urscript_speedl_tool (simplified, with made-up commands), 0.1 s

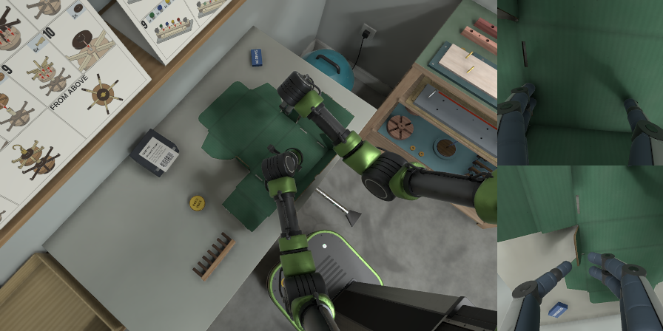R 142 1067 538, -13 99 6, -68 -4 -73, 23, tips 0 -21 146, 12 19 146, -12 20 146. L 125 1143 317, -1 100 0, 68 1 73, 126, tips 0 75 145, 12 -74 147, -12 -74 147. Base. Camera 1159, -1 96 28, 100 1 0

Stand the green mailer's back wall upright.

right: speedl(in_tool([0.008, 0.003, 0.053, 0.00, 0.00, 0.00]), a=5)
right: rq_move(207)
right: set_thumb([0.000, 0.000, 0.000])
right: set_index([0.000, 0.000, 0.000])
right: set_middle([0.000, 0.000, 0.000])
left: speedl(in_tool([0.000, 0.000, 0.000, 0.00, 0.00, 0.00]), a=5)
left: rq_move(20)
left: set_thumb([0.000, 0.000, 0.000])
left: set_index([0.000, 0.000, 0.000])
left: set_middle([0.000, 0.000, 0.000])
set_base([0.000, 0.000, 0.00])
